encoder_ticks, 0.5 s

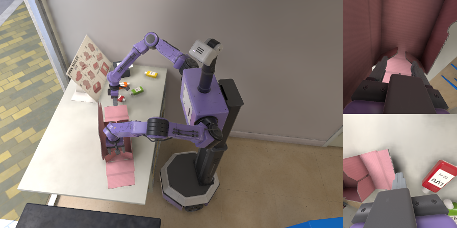R joints 115 48 34 89 -36 -51 29, 542 -290 50, 9 30 -95, -3 -95 -31, 0. L joints 122 4 29 84 -23 -56 -34, 543 99 84, 1 1 -100, -100 0 -1, 67. Torso joints 831. Base. Camera 409 857 1394, -14 -60 -79, -98 17 5
3354,2599,2433,3066,1634,1463,2382,0,3431,2095,2379,3005,1784,1410,1656,67,831,0,0,2048

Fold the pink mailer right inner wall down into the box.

3175,2635,2609,2922,1934,1308,2158,0,3398,2092,2381,2977,1789,1405,1644,65,830,0,0,2048
